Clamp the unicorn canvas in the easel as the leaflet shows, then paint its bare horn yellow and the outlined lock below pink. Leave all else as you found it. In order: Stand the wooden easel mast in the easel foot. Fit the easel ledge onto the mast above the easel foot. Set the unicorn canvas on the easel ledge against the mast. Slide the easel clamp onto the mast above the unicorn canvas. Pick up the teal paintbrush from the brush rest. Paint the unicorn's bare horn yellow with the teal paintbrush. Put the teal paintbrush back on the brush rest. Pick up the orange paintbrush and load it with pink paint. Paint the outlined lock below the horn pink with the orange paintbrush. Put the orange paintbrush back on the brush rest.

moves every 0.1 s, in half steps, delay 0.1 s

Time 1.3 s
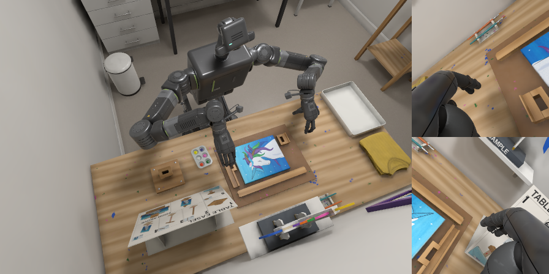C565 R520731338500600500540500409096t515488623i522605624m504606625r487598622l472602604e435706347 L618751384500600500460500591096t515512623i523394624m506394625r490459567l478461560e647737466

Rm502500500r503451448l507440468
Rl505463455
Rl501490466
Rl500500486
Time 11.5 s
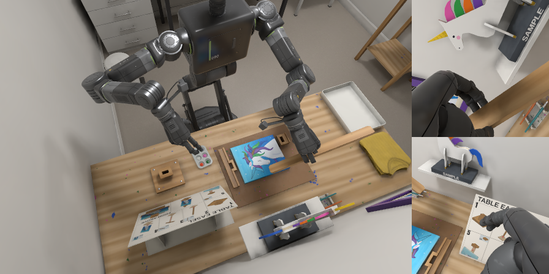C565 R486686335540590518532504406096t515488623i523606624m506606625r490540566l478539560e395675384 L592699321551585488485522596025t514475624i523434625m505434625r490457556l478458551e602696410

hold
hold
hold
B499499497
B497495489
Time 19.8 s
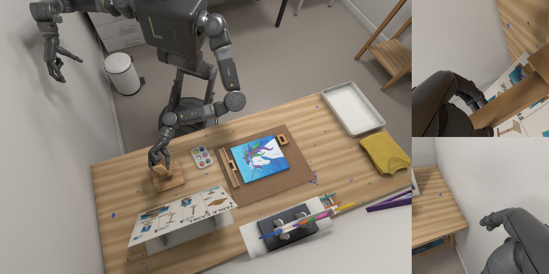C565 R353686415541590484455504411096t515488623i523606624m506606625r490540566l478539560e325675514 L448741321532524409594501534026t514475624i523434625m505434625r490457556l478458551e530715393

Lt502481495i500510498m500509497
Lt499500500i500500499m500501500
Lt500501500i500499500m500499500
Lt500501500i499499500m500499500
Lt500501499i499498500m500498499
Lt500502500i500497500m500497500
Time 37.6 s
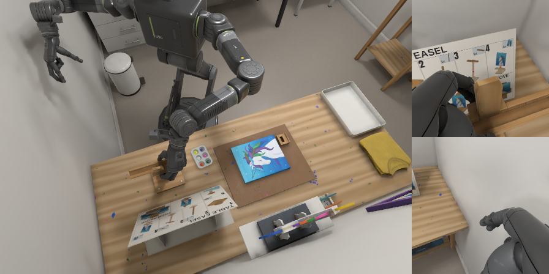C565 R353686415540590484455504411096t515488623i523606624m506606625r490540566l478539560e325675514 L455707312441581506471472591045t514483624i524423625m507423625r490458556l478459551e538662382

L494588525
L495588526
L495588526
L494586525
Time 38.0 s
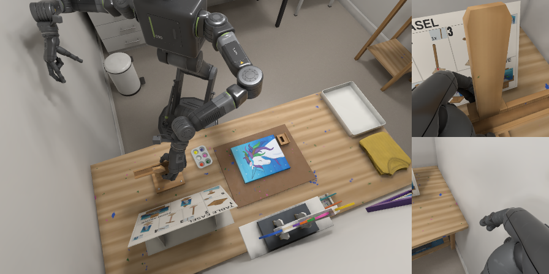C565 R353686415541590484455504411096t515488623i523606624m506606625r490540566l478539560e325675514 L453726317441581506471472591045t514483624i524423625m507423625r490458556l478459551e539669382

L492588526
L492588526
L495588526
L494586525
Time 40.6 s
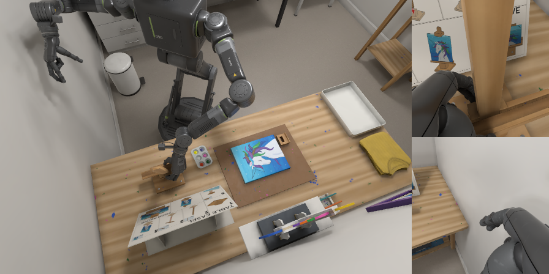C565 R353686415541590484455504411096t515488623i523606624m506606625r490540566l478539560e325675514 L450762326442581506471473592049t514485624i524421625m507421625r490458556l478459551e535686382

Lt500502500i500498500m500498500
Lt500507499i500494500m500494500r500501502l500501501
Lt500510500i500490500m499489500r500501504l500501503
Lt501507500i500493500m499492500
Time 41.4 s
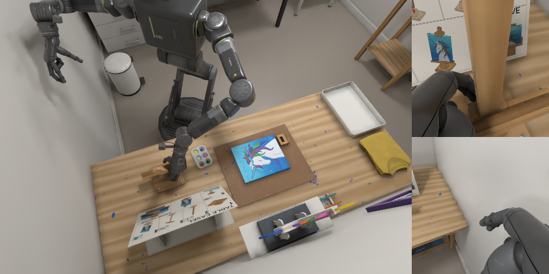C565 R354686415541590484454505411096t515488623i523605625m506606625r490540566l478539560e325675514 L451761327442581506471472592067t515494624i524412625m507412625r490460564l479461557e535686382

R524524485516516483500t500507502i500496501m500495500r500500499l500500499 L558456507502498499500t500495500i500502500m500502500
R526524484517518482500t500502500i501498500m500497500r500500501l500500501 L540464504502496499500t500486500i500505500m500506500r500500499l501500500
R524522485517518482500t500504501i500499500m500499500r501500500l501500500 L520474502504496500500t500497500m500504500r500500501l500500501
R522522487516518483500t500510502i500496501m500496501r500500498l500500498 L512478500506496499500t500490499i500506499m500506499r500500499l500500499
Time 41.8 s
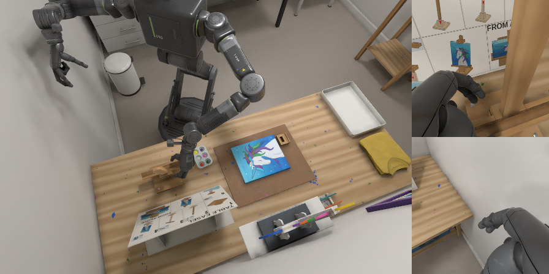C565 R359691412550586489445521419091t515494625i524600626m506601625r490540566l479539560e324678506 L461753328442581506469471590053t515485624i524417625m507416625r490460565l479460559e544681385

R523524488516518483500t500502500i500499500m500498500r500500499l500500499 L507482500506496499500t500502500i500502500m500502500r500500501l500500501
R524524490516520483500t500510501i500495501m500494500r500500499l500500499 L507482500506494499500t500496500i500502500m500502500r500500499l501500500
R529526490517522482500t500495498i500501499m500499499r500500501l500500501 L507482500506494499500t500503501r500500501
R530526489516524481500t500499499i500498499m500496500 L507482503505494497500t500502500
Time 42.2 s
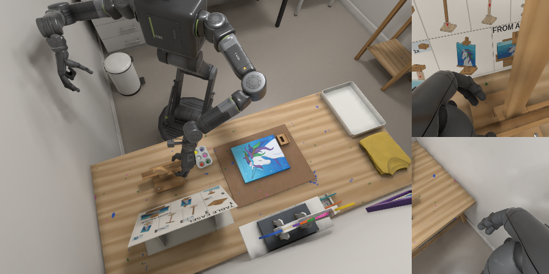C565 R363696409558581491439537430080t515502626i523596626m506597625r490540565l479539558e325681499 L462750327442581508465467588048t515483624i524420625m506420625r490460565l479461559e545679386

R534530486516524481500t500498499m500496500 L507484503505494497500
R536534485516526481500t500503500i500496500m500495500 L506484506505492497500
R537538484516530483500t500503500i500495500m500496500 L504484507506492499500
R539542483515532486500t500503500i500495500m500495500 L503486510507492496500
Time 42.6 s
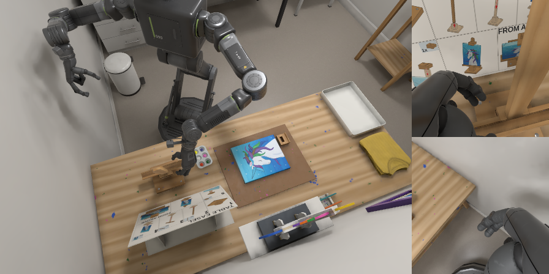C565 R371703406567573489434553447077t515501625i523594625m506592625r490540566l478539559e325685493 L463747328443582508460465585050t515485624i524421625m506420625r490460566l479460559e545677385

R542546481514534489500t500503500i500496500 L503486510509492495500
R543550479516534492500t500503500i500495500m500495500 L503486512508492493500
R543556474518534499500i500495500 L501488513508490493500
R544564469516534504500t500503500i500495500m500495500 L499490517509490492500
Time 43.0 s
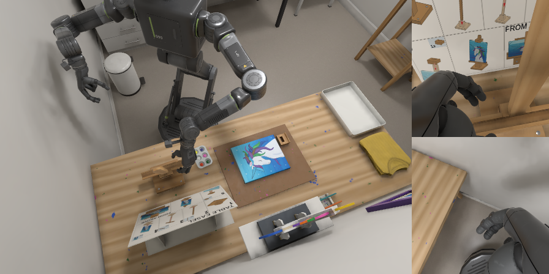C565 R379713401569570481428562470068t515504625i523587625m506587625r490540566l478539559e328690485 L464745330446584509454462580050t515485624i524421625m506420625r490460566l479460559e545676385

R543572462518532510500i500496500 L498492515510490489500
R538576458520530514500t500506500i500495500m500495500 L498492515510492489500
R534582451521528515500t500503500i500498500m500498500 L497494514510492489500
R528578453519524516500t500514499i500493500m500492499r500500498l501500499 L496496512508492490500
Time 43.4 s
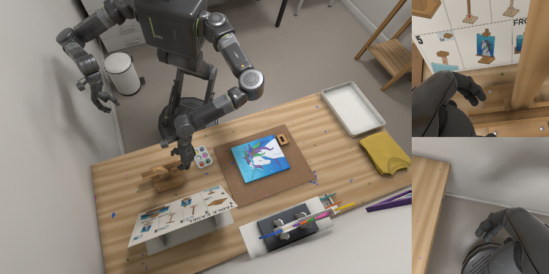C565 R387728393559578477420559496058t515509625i523581625m506581625r490540566l478539559e334696470 L463744333451586511446460574050t515485624i524421625m506420625r490460566l479460559e542674383

R516548472511514510500t500500499i500498500m500498500r500500501l501500500
R505516492503506505500t500502500r500500501 L499496505501498497500
Rl500500501
hold
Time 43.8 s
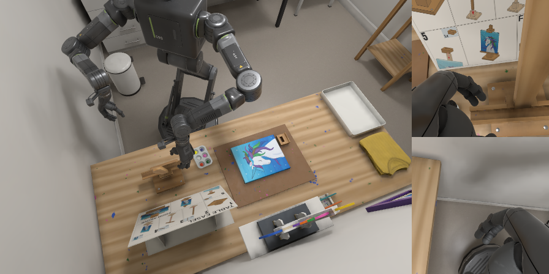C565 R389738387551583477416554507051t515513624i523579625m506579625r490540566l479539559e341700459 L463744334454588512442460571050t515485624i524421625m506420625r490460566l479460559e539673382

Rt500501500
R500498500
hold
R500498500
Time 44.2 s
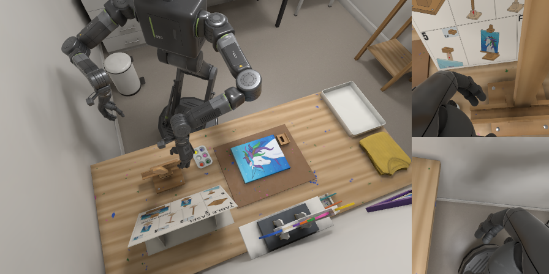C565 R389737387551583477416554507050t515514625i523579625m506579625r490540566l479539560e341700459 L463743334454588512442460571050t515485624i524421625m506420625r490460566l479460559e539673382

R498498501
hold
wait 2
B501501503
B502505511
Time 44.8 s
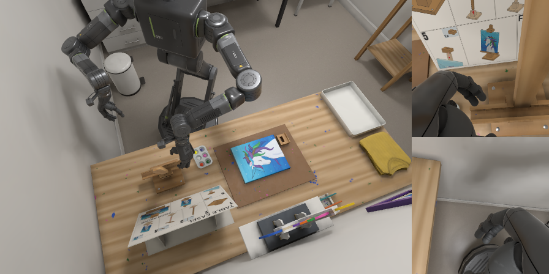C565 R389737387551583477416554507050t515514625i523579625m506579625r490540566l479539560e341700459 L463743334454588512442460571050t515485624i524421625m506420625r490460566l479460559e539673382

B505511523
B508517535
B510522546
B511527555
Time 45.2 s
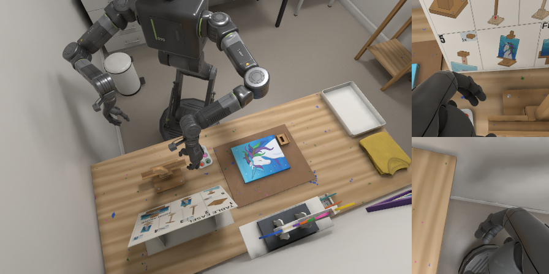C565 R399737379553582481416554501050t515514625i523579625m506579625r490540566l479539560e346700449 L477743331454588509437460567050t515485624i524421625m506420625r490460566l479460559e547673384

B513531563
B514534571
B515537577
B516539580
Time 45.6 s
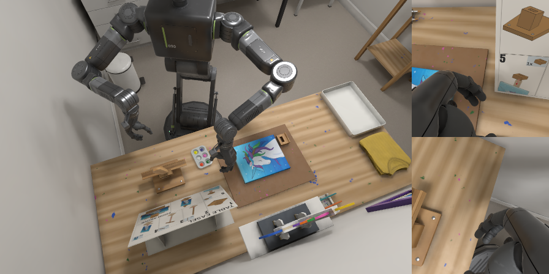C565 R430738360556583491417554485050t515514625i523579625m506579625r490540566l479539560e363700421 L516743327453588500426460554050t515485624i524421625m506420625r490460566l479460559e573673392

B517541583
B516541583
B515540582
B515538580
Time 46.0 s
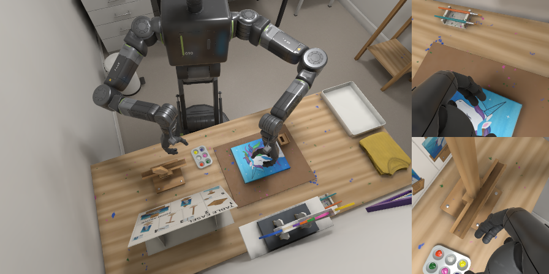C565 R473738344556583505423554466050t515514625i523579625m506579625r490540566l479539560e393700389 L564744333454588489415460535050t515485624i524421625m506420625r490460566l479460559e604673409

L498496504500500500500 B515536575
B514533568
B512529560
B510524551
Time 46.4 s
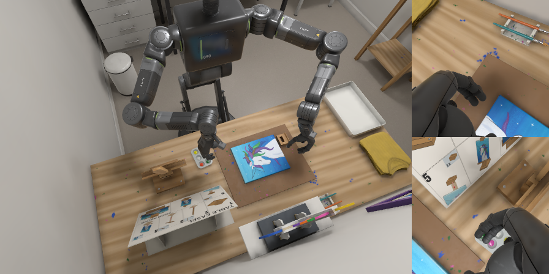C565 R514737340554583516432554451050t515514625i523579625m506579625r490540566l479539560e427700366 L605743348457588480410460517050t515485624i524421625m506420625r490460566l479460559e629673432

B509520541
B507515531
B504509519
hold
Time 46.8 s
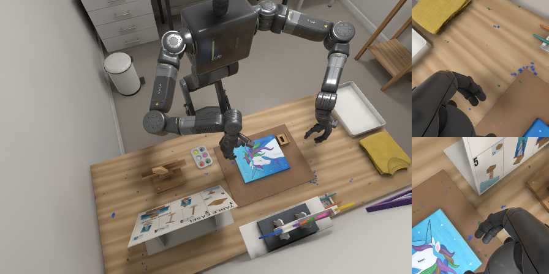C565 R535737342552583522438554443050t515514625i523579625m506579625r490540566l479539560e448700356 L625744359459588475409460507050t515485624i524421625m506420625r490460566l479460559e640673446

hold
hold
hold
hold
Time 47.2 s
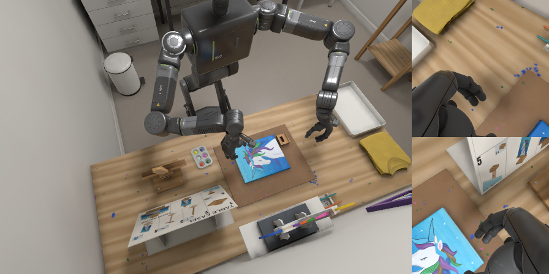C565 R535737342552583522438554443050t515514625i523579625m506579625r490540566l479539560e450700356 L625743359460588475409460506050t515485624i524421625m506420625r490460566l479460559e641673448

R503504501500502500500 L496504500501498502500
R505532497505512501500 L463526497510490501500
R505564492511522503500 L426550494518482503500
R507584489515528505500 L403566491523476503500
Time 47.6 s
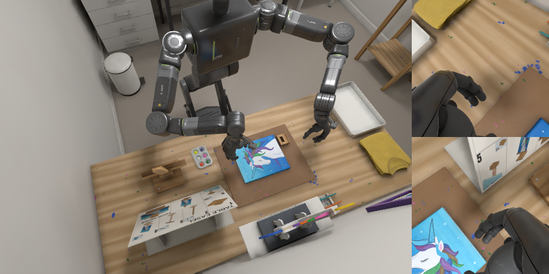C565 R537742341552583521435555448050t515514625i523579625m506579625r490540566l479539560e451701356 L621747359460589477409459500050t515485624i524421625m506420625r490460566l479460559e640674446

R508584486514530503500 L402568489524474502500
R509584488514530503500 L405568490524474502500
R508576490512528504500 L413562492523476503500
R504548495508518502500 L444540497514484503500
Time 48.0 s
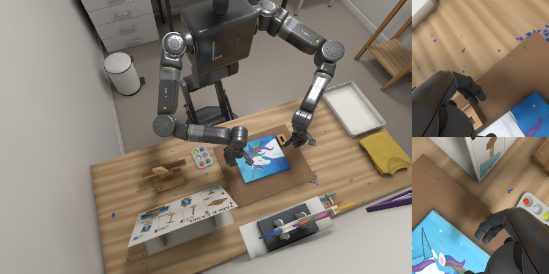C565 R538759338554582519424557468050t515514625i523579625m506579625r490540566l479539560e456708358 L601761357462591485412459477050t515485624i524421625m506420625r490460566l479460559e629681429

R503518501503508501500 L477514500505494501500
hold
hold
hold
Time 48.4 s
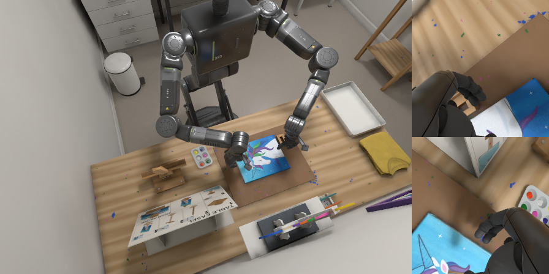C565 R539764337554582518422557474050t515514625i523579625m506579625r490540566l479539560e458710359 L596765356461591487413459471050t515485624i524421625m506420625r490460566l479460559e624685423

hold
hold
R498496501
L499498503
hold
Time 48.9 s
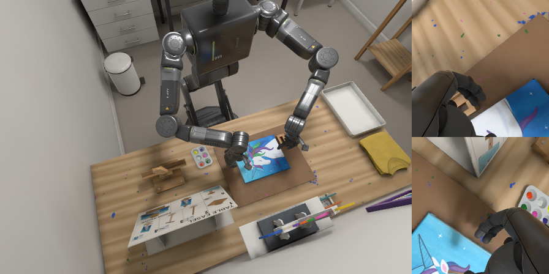C565 R539764337554582518422557474050t515514625i523579625m506579625r490540566l479539560e458710359 L597765356461591487413459471050t515485624i524421625m506420625r490460566l479460559e624685423

hold
hold
R501530506 L498528504
R503560510 L494556506
R505564511 L491562505
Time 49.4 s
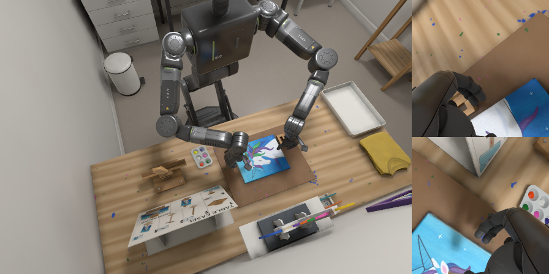C565 R539768338554582518422557474050t515514625i523579625m506579625r490540566l479539560e458711360 L596769357461591487413459471050t515485624i524421625m506420625r490460566l479460559e624686423

R506544506 L491542501
R510524505 L485524498
R516510507 L482508497
R521500508 L478500495
